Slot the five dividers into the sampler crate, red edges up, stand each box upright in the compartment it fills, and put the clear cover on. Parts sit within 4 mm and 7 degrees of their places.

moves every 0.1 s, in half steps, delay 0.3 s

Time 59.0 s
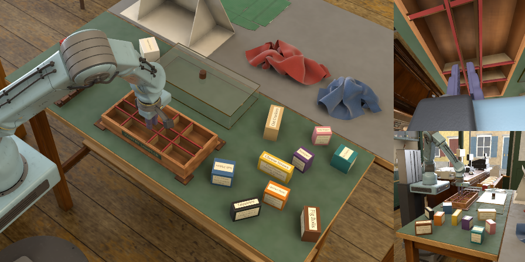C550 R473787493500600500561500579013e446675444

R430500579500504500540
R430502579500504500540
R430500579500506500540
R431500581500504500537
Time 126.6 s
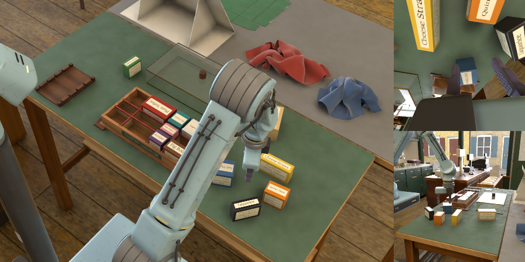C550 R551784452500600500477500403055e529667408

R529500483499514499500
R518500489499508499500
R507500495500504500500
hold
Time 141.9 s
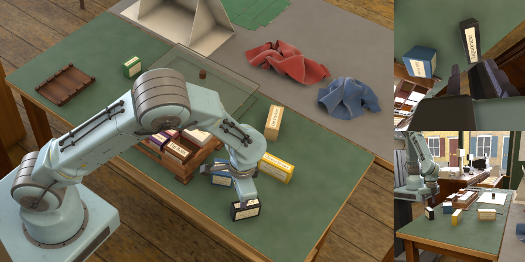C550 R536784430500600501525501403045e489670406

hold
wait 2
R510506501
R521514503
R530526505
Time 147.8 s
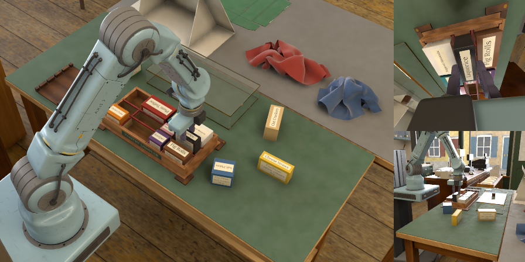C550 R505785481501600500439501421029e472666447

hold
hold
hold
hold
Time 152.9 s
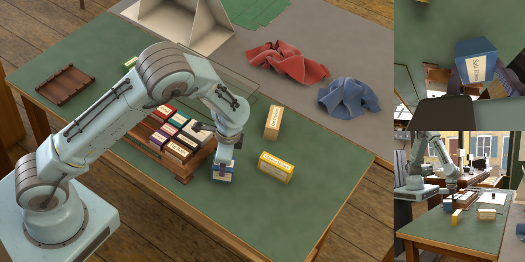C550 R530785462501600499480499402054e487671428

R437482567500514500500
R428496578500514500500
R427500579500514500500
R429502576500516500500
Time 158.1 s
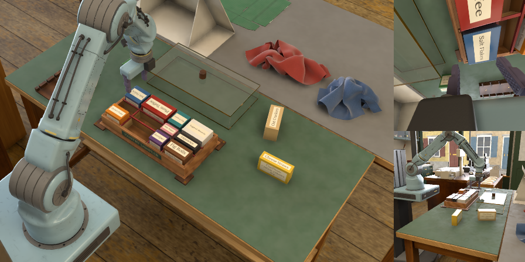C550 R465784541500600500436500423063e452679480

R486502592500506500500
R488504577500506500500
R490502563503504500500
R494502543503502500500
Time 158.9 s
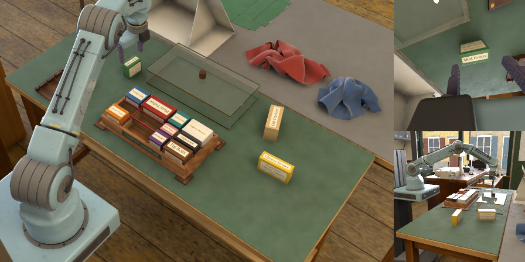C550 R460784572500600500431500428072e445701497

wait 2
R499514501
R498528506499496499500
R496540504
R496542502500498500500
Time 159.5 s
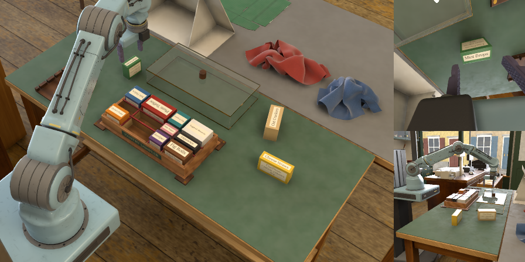C550 R460785572500600500431501428072e445702498

R497538497
R499526499500500500460e510514504
R497514497500500500460e508506500
R498504496500500500460
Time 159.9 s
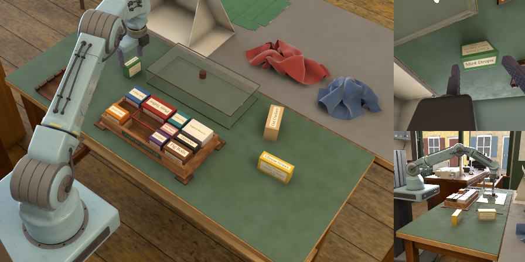C550 R460794572501600500432500427072e445707500

R499500499500500500460
R500500500500500500490
R500500500500500500490
R500500500500500500490
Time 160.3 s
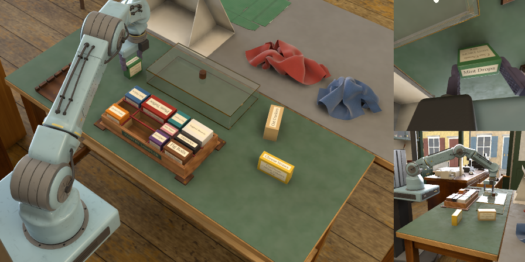C550 R459796572501600500432500427061e446708500

hold
hold
hold
hold
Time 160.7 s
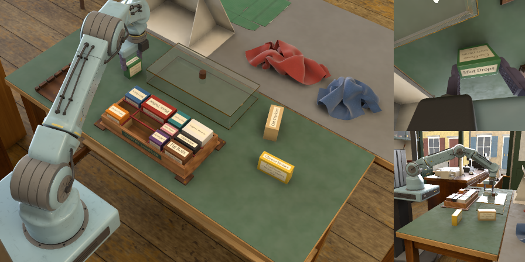C550 R459796572501600500432500427060e446708500

R500484500
R500464500
R500438500
R500422500
R498428493500496500500
R498440487500488500500
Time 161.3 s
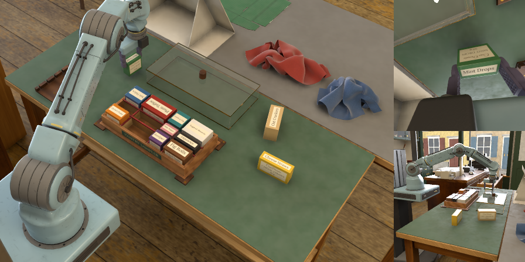C550 R459786572501600500432500427060e445704499

R494458476499478499500
R492472466499470499500
R491484459499464501500
R492492458499464501500
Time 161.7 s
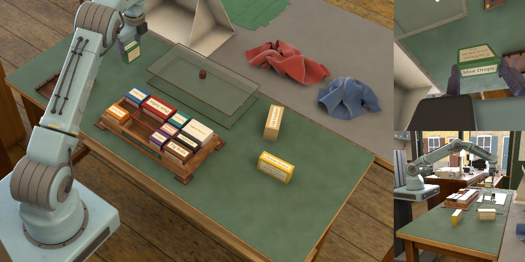C550 R458774568501600500441501419060e445694494

R491496459500462500500
R491496459500464500500
R491500459499464501500
R492502461499464501500
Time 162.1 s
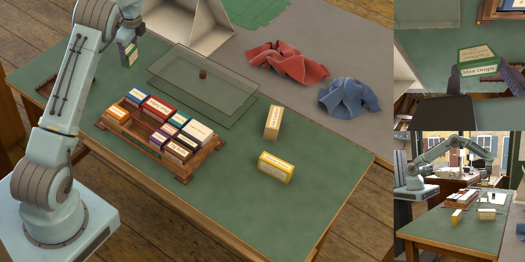C550 R456773559501600500466501406060e446685488

R492500461500462500500e515476474
R492500461500464500500e515476474
R491502459500464500500e511478475
R491502459499464499500
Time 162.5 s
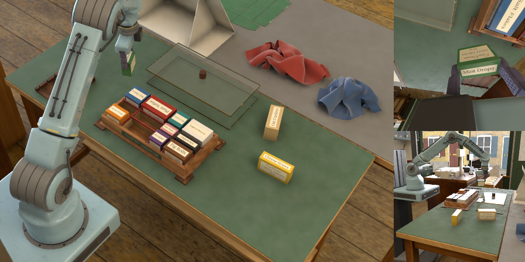C550 R455773551501600500494500400060e449679482

R491500459499464499500
R492500461500464500500
R492502461499464501500
R493500459499464501500
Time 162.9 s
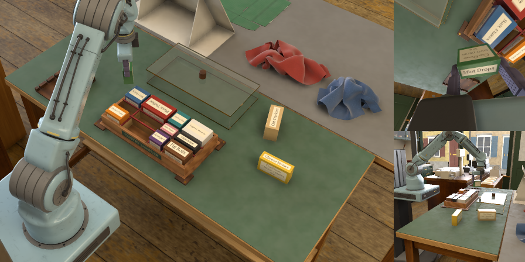C550 R453773542501600500521500402060e450674476

R491500459500464500500
R491502459500464500500
R491502459499464499500
R493504459499464499500
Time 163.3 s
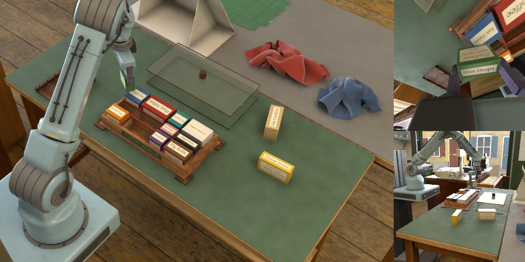C550 R451773534500600500544500410060e452670471

R492504461500464500500
R492506464499468501500
R493506472499474501500
R496508478500480500500e511498491
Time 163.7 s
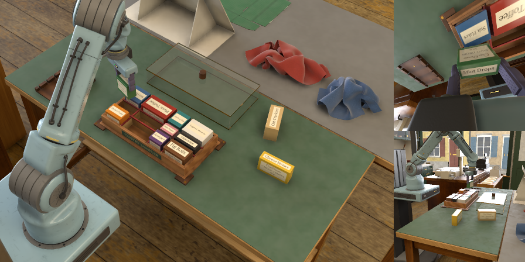C550 R449774524500600500569500428060e453667466

R496512486500488500500
R500514494500494500500
hold
R500502500
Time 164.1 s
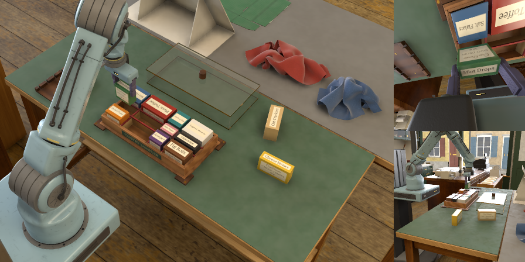C550 R448777520500600500578500438060e455666464

hold
R500500500
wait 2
R501510499
R501520496
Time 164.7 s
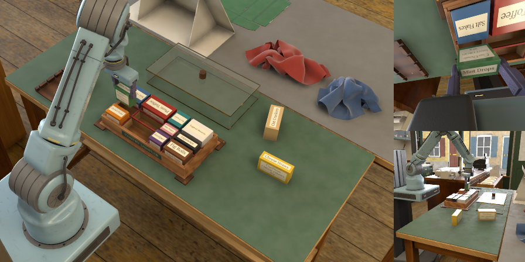C550 R448777520500600500579500438060e456667464

R501526496501498499500
R501528499
R500530500500500500500
R500532500
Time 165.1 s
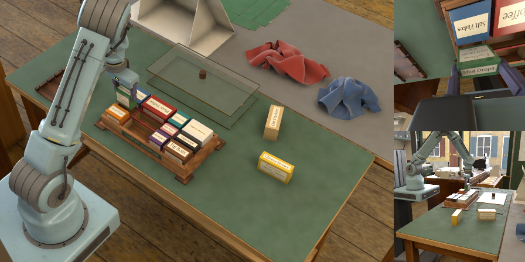C550 R448781519500600501579500439060e456668466

R500534500
R500536500
R500532500
R500524500
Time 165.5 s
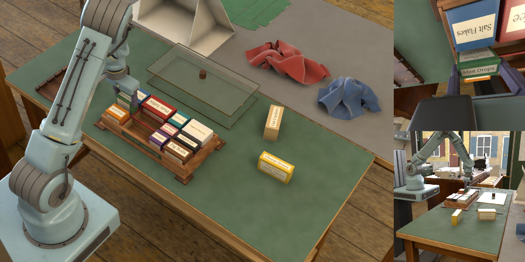C550 R448788519500600501579500439060e456672470

R500512500
hold
hold
hold
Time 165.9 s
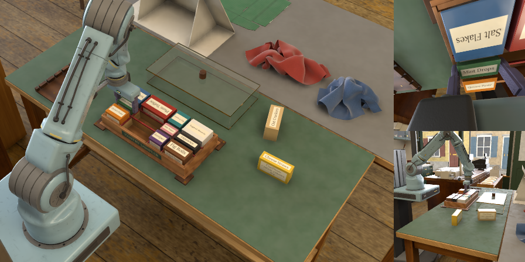C550 R448793519500600501579500439060e457675473

hold
R500500500500500500510
R500500500500500500509
hold
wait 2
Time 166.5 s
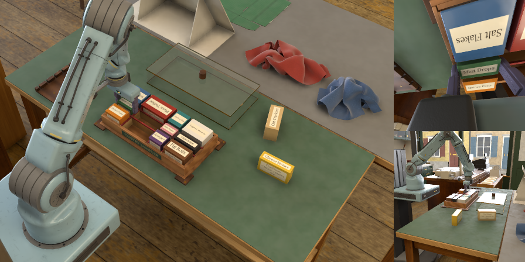C550 R448793519500600501579500439070e456675473

hold
hold
hold
hold
R499486501
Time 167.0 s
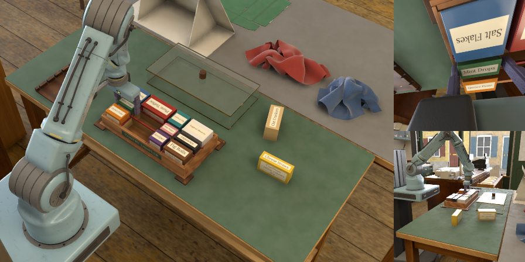C550 R448793519500600501579500439069e456675473

R499470501
R513458498500498500500
R532458494500496500500
R563470486500494500500
R588484482500490500487e554502460
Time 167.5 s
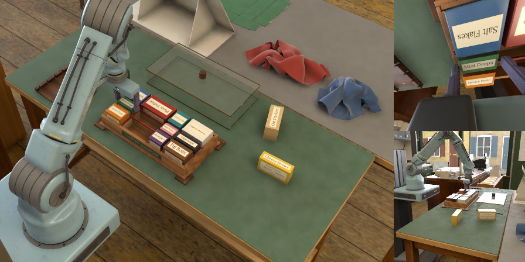C550 R450786519500600501580500439069e457672470

R601496480500490500500e564512461
R604500480500490500500e559516464
R604502480500488500500
R602502481500490500500
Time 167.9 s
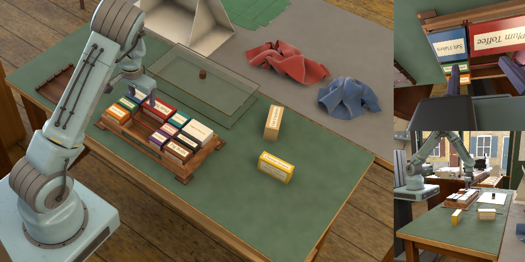C550 R469783515500600501584500445056e467671461

R604502480500490500500
R602500478500490500500
R605500478500490500500
R604502480500490500500
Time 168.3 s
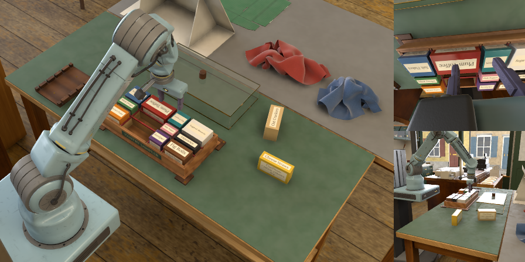C550 R491784511500600501588500452056e478675454

R601502480499490499500
R601500480499490499500e545534473
R602500481500488500500
R602502478500490500500
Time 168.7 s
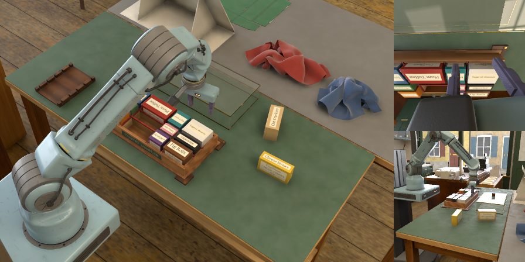C550 R514784507500600500591500459056e488681448

R602502478501490499500
R601500480501490499500
R601500480500490500500
R599502481500490500500
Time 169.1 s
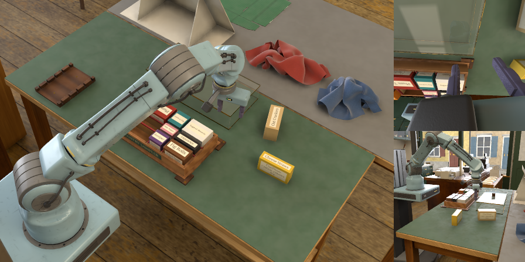C550 R534784503500600500594500466056e497690443

R585502482500490500500
R571500486500492500500
R548500492
R529502494500498497500
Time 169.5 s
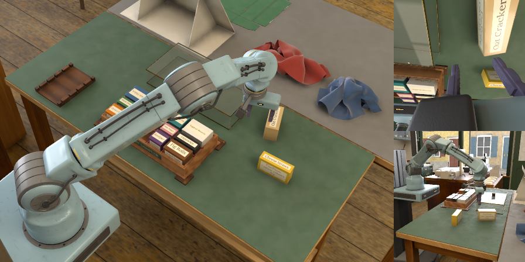C550 R557784498499600500597501474056e504701443

R513500498
hold
hold
hold
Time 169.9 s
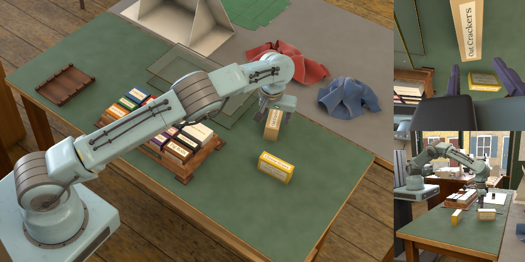C550 R562784497500600500597500476056e506706444

hold
R502506510
R504512520500502500500
R506524529500506503500
R506530532
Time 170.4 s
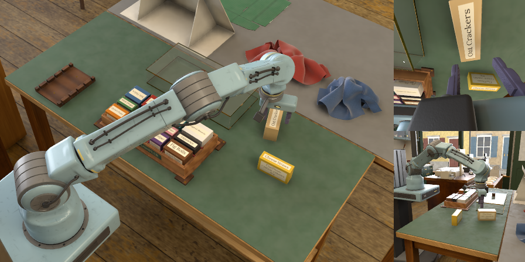C550 R562785498501600500597499476056e506707445

R504536522500504500500
R503536508
R503528500
R503522500500500500460
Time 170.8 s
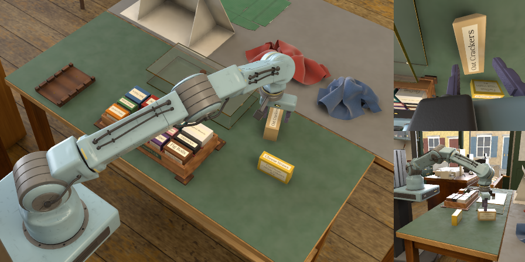C550 R563791504499600500596501473056e506715451

R504510498500500500460
R506502500500500500460
R504500498500500500460
R500500500500500500490
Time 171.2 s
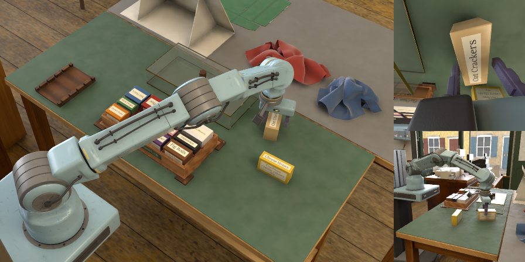C550 R564796504500600500596500472047e507718451

R500500500500500500490
R500500500500500500490
hold
hold
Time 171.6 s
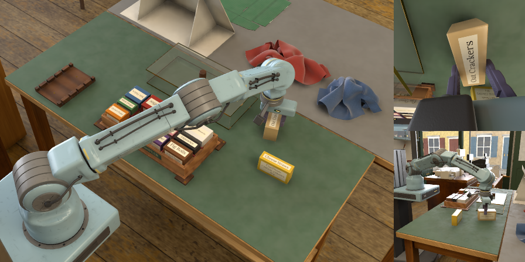C550 R565796503500600500596500472041e507719451

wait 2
R500484500
R500464500
R500434500e494470492
R497412500500498500500
R484416497500494500500
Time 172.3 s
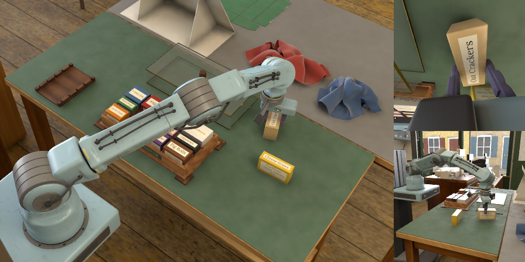C550 R565790503499600500596500472041e507717451

R464432495500488500500
R439456491500478500500
R421478486500472500500
R407490484500468500500
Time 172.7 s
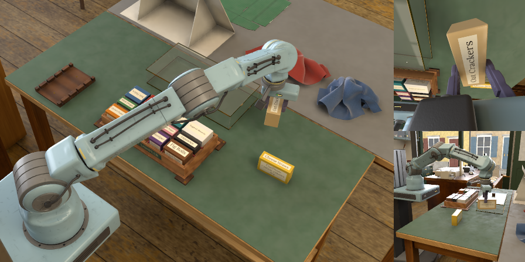C550 R559774503500600500598500479041e504705448

R400496483500466500500
R394500484500464500500e472438462
R394502481499464501500
R396502482499464501500
